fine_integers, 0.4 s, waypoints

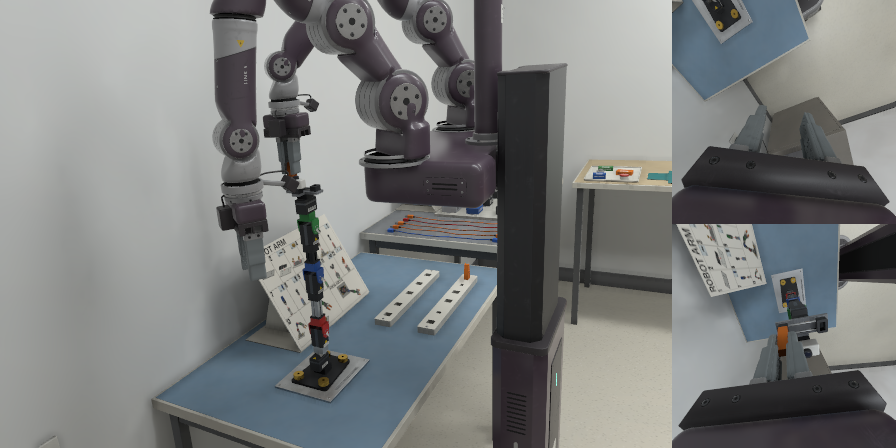R 364 90 529, 0 0 -100, -100 0 0, 13. L 234 413 427, 0 -1 -100, -78 62 -1, 48. Base. Camera -364 1106 762, 50 -82 -29, -86 -50 -8
36400,8950,52946,22147,-22255,70,1331,23376,41300,42662,13684,-28241,137,4839,0,0,0

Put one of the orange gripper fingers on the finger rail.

36277,8805,52668,22103,-22214,16,3,23476,41361,42630,13682,-28233,131,4839,-3,2,0
